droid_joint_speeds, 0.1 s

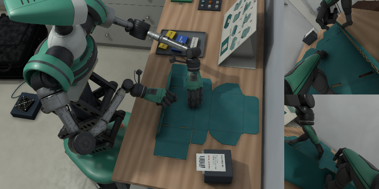R joints 43 34 -72 120 -20 -77 77, 487 -24 69, 51 3 -86, 86 4 51, 31, tips 16 15 107, 16 77 108, 6 44 74, -10 40 67, -21 39 59. L joints 50 25 -41 70 75 -71 -56, 564 97 -2, 1 -3 -100, -23 97 -3, 96, tips 16 36 106, 21 -129 107, 7 -128 109, -13 -131 104, -31 -125 83. Torso joints 250. Base. Camera 743 -859 1290, -26 56 -79, 95 29 -11

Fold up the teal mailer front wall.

[-0.20, 0.30, -0.27, 0.51, -0.62, -0.11, 0.16, 0.53, -0.004, -0.066, 0.069, -0.001, 0.038, 0.078, 0.000, 0.000, 0.000, 0.000, 0.000, 0.000, 0.000, 0.000, 0.000, 0.00, 0.00, 0.00, 0.00, 0.00, 0.00, 0.00, 0.00, 0.000, 0.000, 0.000, 0.000, 0.000, 0.000, -0.006, -0.008, -0.014, 0.000, 0.000, 0.000, 0.000, 0.000, 0.000, 0.000, 0.000, 0.000, 0.00]
